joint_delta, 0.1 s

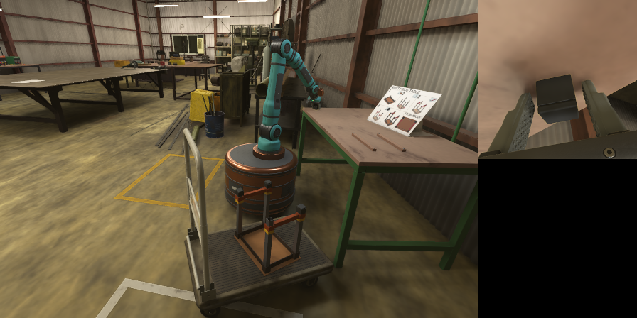R joints -41 1 128 12 18 -18, 526 431 738, 37 42 -83, -75 66 0, 52. Base. Camera -163 -1858 1214, -1 91 -40, 100 1 1

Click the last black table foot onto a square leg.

R500500499499502501448 B500500500
